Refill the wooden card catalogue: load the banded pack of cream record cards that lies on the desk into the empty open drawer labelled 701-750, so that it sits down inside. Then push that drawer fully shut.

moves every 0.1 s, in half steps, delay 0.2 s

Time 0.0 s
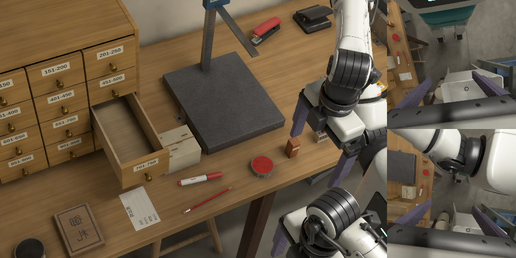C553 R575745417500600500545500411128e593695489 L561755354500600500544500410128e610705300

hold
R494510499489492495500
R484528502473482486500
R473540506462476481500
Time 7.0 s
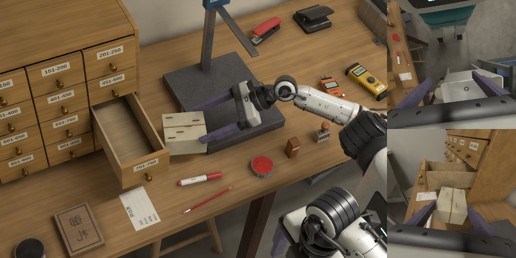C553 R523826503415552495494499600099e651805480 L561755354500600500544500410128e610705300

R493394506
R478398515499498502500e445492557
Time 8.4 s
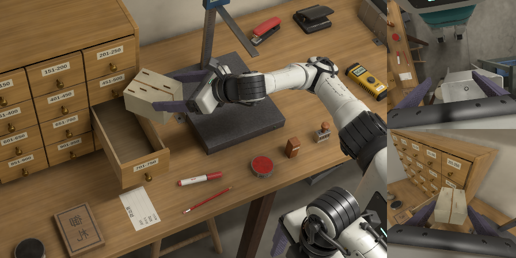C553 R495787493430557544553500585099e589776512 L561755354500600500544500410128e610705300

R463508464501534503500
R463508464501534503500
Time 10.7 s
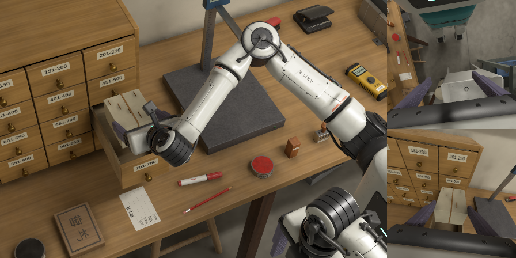C553 R479794477464558573590500545099e548730483 L561755354500600500544500410128e610705300

R495560507491500496500
R498558506491500496500
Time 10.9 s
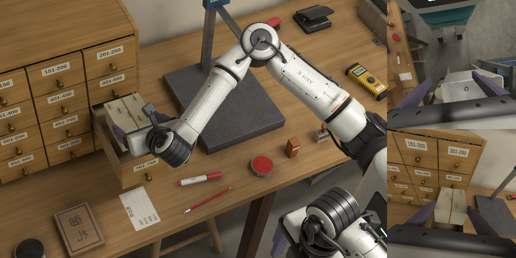C553 R478801478465561571589500545099e548730483 L561755354500600500544500410128e610706300

R498550506491500496500
R497540503493498497500e498504499
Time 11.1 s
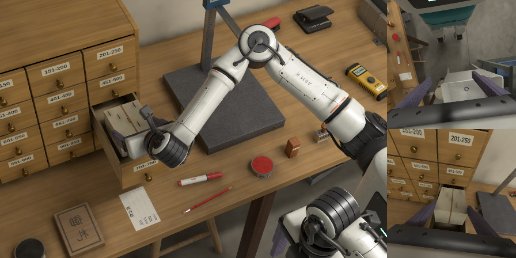C553 R478808479466565568590500545099e548732483 L561755354500600500544500410128e610705300

R497528501496498498500e495496491
R499518502496500498520e495494491
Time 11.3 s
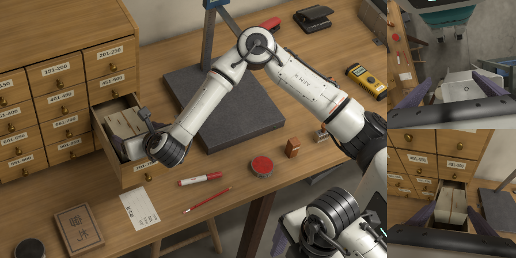C553 R478813480467568565589500545099e547733483 L561755354500600500544500410128e610705300

Re498496495
hold
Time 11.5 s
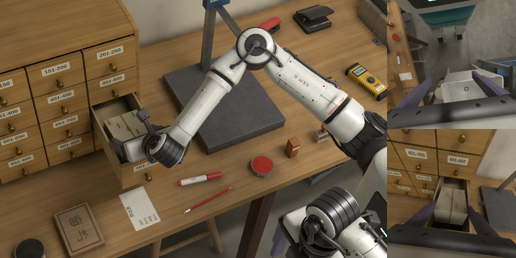C553 R477815480467569564589500545099e547732482 L561755354500600500544500410128e610705300

hold
hold
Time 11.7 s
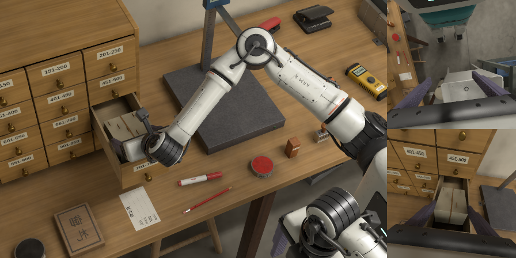C553 R477815480467569564589501545104e547732482 L561755354500600500545500410128e610706300

hold
hold
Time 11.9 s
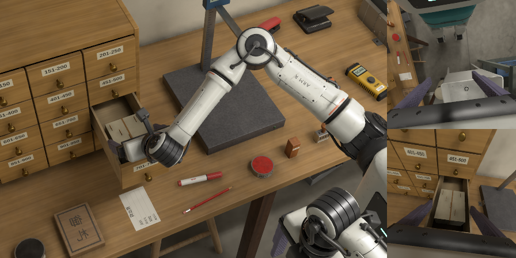C553 R477815480467569564589500545119e547732482 L561755354500600500544500410128e610705300

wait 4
R498502499
hold
hold
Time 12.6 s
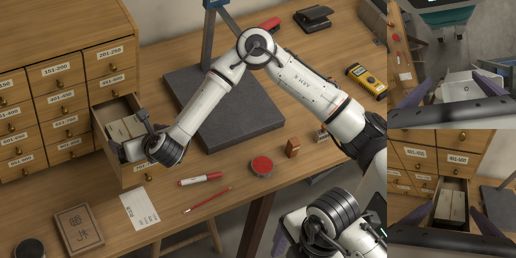C553 R477815480467569564589500545119e547732482 L561755354500600500544500410128e610705300

hold
R513486475500498500475
R524472449502496501460
